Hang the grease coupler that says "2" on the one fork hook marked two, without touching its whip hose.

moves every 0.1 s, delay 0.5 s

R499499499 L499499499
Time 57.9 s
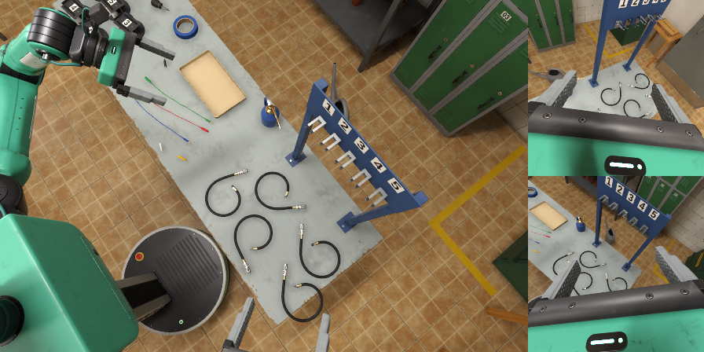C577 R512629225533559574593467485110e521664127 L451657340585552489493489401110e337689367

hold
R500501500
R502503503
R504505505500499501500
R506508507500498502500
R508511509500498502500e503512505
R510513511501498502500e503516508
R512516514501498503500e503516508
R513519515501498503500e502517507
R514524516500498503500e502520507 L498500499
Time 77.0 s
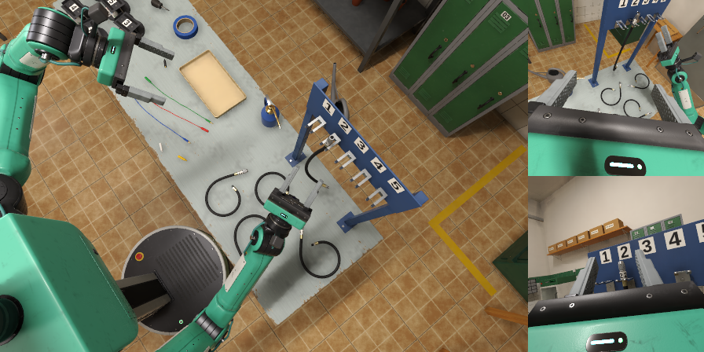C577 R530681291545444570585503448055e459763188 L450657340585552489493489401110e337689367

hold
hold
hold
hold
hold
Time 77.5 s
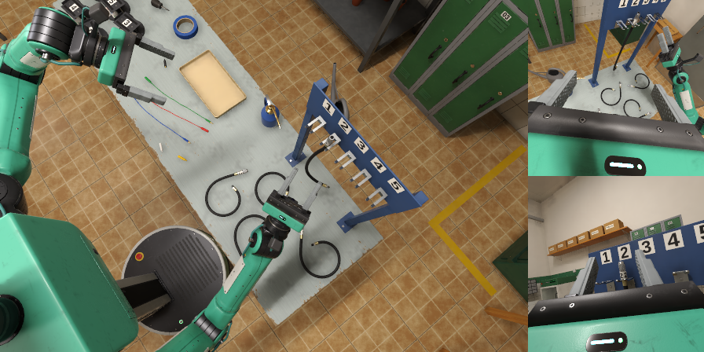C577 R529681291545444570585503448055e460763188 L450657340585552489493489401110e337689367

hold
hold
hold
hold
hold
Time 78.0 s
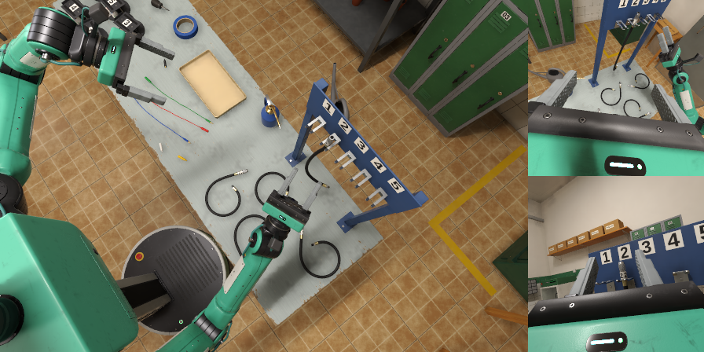C577 R529681291545444570585503448055e460763188 L450657340585552489493489401110e337689367

done
